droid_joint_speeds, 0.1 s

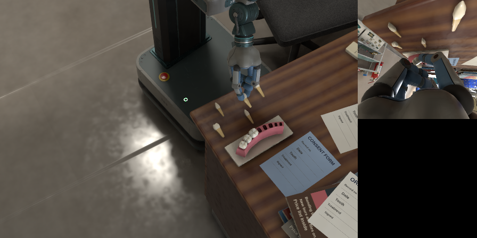R joints 100 -118 32 129 32 -5 -6, 457 -214 95, 51 -39 -77, 84 41 36, 0, tips 0 22 128, 17 0 159, 0 -18 96, -17 0 159. Torso joints 577. Base. Camera 1132 -944 1737, -39 27 -88, 62 78 -3

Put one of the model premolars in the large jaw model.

[-0.40, 0.20, 0.09, -0.21, 0.27, 0.43, -0.61, 1.00, 0.000, 0.000, 0.000, 0.000, 0.000, 0.000, 0.000, 0.000, 0.000, 0.000, 0.000, 0.000, 0.000, 0.000, 0.000, 0.00]
